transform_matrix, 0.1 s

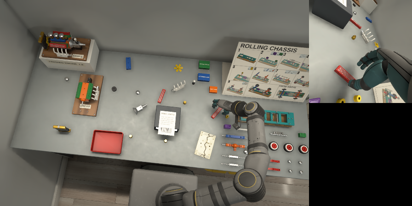R 497 -194 53, 0 1 -100, 59 81 1, 39, tips 13 14 105, 18 66 105, 4 65 105. Base. Camera 139 89 1153, 31 3 -95, 11 -99 0
matrix: -0.806 0.591 -0.003 0.497 0.591 0.806 0.010 -0.194 0.008 0.006 -1.000 0.053; gripper: 0.039; thumb: 0.013 0.014 0.105; index: 0.018 0.066 0.105; middle: 0.004 0.065 0.105
base: 0.000 0.000 0.000

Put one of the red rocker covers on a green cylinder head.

matrix: -0.812 0.584 -0.002 0.497 0.584 0.812 0.001 -0.194 0.002 0.000 -1.000 0.040; thumb: 0.013 0.013 0.105; index: 0.017 0.066 0.105
